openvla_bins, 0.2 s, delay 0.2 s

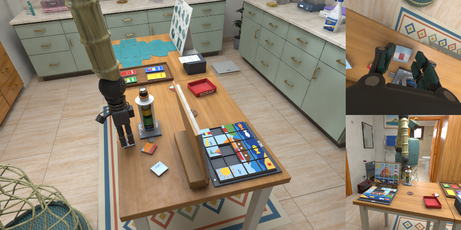R -184 83 876, 6 77 63, -32 -59 74, 55. Base. Camera 653, -6 -77 -63

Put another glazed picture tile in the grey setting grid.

130 133 133 128 128 128 126 128 128 128
